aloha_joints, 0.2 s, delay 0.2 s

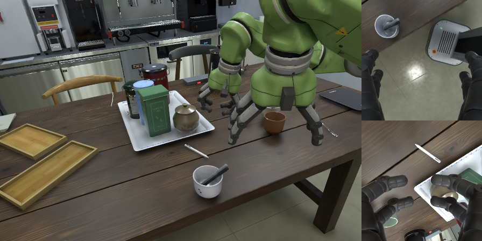R joints -20 -22 61 71 127 119 142, 496 -101 186, 28 -12 -95, 93 27 24, 31, tips 18 -26 131, 18 21 131, -18 21 131, -18 -21 131. L joints 2 -64 86 98 130 158 132, 318 134 281, 4 -28 -96, -97 -24 3, 126, tips 18 74 147, 18 -74 147, -18 -74 147, -18 74 147. Torso joints 784. Camera 316 531 527, 38 -78 -49, -91 -40 -7
[0.030, -1.119, 1.498, 1.703, 2.263, 2.757, 2.309, 1.00, 0.018, 0.074, 0.147, 0.018, -0.074, 0.147, -0.018, -0.074, 0.147, -0.018, 0.074, 0.147, -0.352, -0.392, 1.069, 1.238, 2.221, 2.084, 2.482, 0.25, 0.018, -0.026, 0.131, 0.018, 0.021, 0.131, -0.018, 0.021, 0.131, -0.018, -0.021, 0.131, 0.784]

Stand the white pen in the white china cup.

[0.030, -1.119, 1.499, 1.702, 2.264, 2.758, 2.308, 1.00, 0.018, 0.074, 0.147, 0.018, -0.074, 0.147, -0.018, -0.074, 0.147, -0.018, 0.074, 0.147, -0.375, -0.208, 0.894, 1.081, 2.296, 1.868, 2.437, 0.13, 0.018, -0.018, 0.129, 0.018, 0.012, 0.128, -0.018, 0.012, 0.128, -0.018, -0.012, 0.128, 0.784]
